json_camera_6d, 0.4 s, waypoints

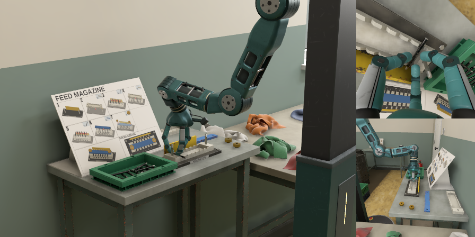R -4 116 2071, -9 98 17, -69 6 -72, 20, tips 0 -17 152, 16 9 152, -17 10 152. Base. Camera 707, 0 -96 -27
{"arm": {"position": [-0.004, 0.116, 2.071], "rotation": [0.713, 0.184, -0.676, -0.695, 0.059, -0.717], "gripper": 0.020, "thumb": [0.000, -0.017, 0.152], "index": [0.016, 0.009, 0.152], "middle": [-0.017, 0.010, 0.152]}, "base": [0.000, 0.000, 0.000]}

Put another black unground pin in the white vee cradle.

{"arm": {"position": [-0.006, 0.099, 2.063], "rotation": [0.743, 0.180, -0.645, -0.664, 0.073, -0.745], "gripper": 0.018, "thumb": [0.000, -0.017, 0.152], "index": [0.016, 0.010, 0.152], "middle": [-0.015, 0.008, 0.153]}, "base": [0.000, 0.000, 0.000]}
